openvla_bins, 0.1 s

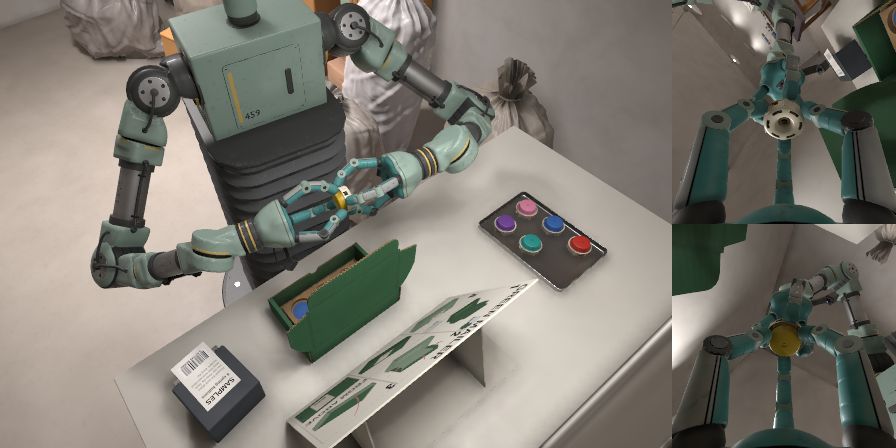R -3 -38 911, 92 -36 13, -38 -79 48, 36, tips 0 -25 147, 24 14 147, -22 13 147. L 22 -50 917, -89 41 -20, 17 70 70, 43, tips 0 30 146, 26 -14 146, -25 -14 146. Base. Camera 937, -5 -63 -78

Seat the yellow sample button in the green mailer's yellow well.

128 128 128 128 128 128 36 128 130 128 125 126 127 128 128 128 128 128 128 128 128 128 51 128 128 128 128 128 128 128 128 128 128 128 128
